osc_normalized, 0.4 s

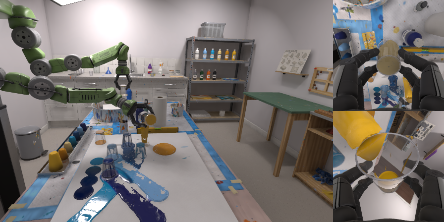R 736 -97 229, 80 -46 -38, 56 35 75, 58, tips 19 -38 146, 18 36 146, -18 36 146, -18 -38 146. L 584 301 315, 0 0 -100, 100 0 0, 35, tips 18 25 146, 18 -25 146, -18 -23 146, -18 23 147. Base. Camera 695 -978 559, 15 94 -31, 99 -14 3

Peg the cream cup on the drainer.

[-0.055, 0.039, 0.087, -0.423, -0.166, 0.182, 0.32, 0.000, 0.000, 0.000, 0.000, 0.000, 0.000, 0.000, 0.000, 0.000, 0.000, 0.000, 0.000, -0.018, -0.038, -0.014, 0.000, 0.000, 0.000, 0.69, 0.000, 0.000, 0.000, 0.000, 0.000, 0.000, 0.000, 0.000, 0.000, 0.000, 0.000, 0.000, 0.000, 0.000, 0.000]
